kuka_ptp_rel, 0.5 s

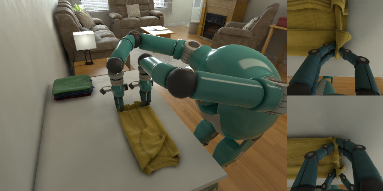R joints 118 65 -83 100 -80 85 -28, 522 -168 20, -2 -1 -100, -3 -100 1, 2, tips 0 -10 145, 12 9 147, -12 10 146. L joints 133 16 -85 86 -78 80 5, 396 -161 20, 4 0 -100, -3 -100 0, 4, tips 0 17 145, 12 -4 147, -12 -5 147. Torso joints 367. Base. Camera 663 508 555, -31 -77 -56, -93 37 0

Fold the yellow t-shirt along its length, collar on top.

R: PTP_REL {A1 0.12, A2 -0.52, A3 0.05, A4 -0.23, A5 0.01, A6 0.11, A7 0.32}
R: GRIP(0.0)
R: SET_thumb({thumb_x 0.0, thumb_y 1.1, thumb_z -1.2})
R: SET_index({index_x 0.0, index_y -1.0, index_z -0.8})
R: SET_middle({middle_x 0.0, middle_y -1.2, middle_z -0.2})
L: PTP_REL {A1 -0.21, A2 0.67, A3 0.10, A4 0.80, A5 0.09, A6 -0.01, A7 -0.37}
L: GRIP(0.0)
L: SET_thumb({thumb_x 0.0, thumb_y -9.5, thumb_z -5.6})
L: SET_index({index_x 0.0, index_y 7.5, index_z -5.0})
L: SET_middle({middle_x 0.0, middle_y 7.0, middle_z -4.5})
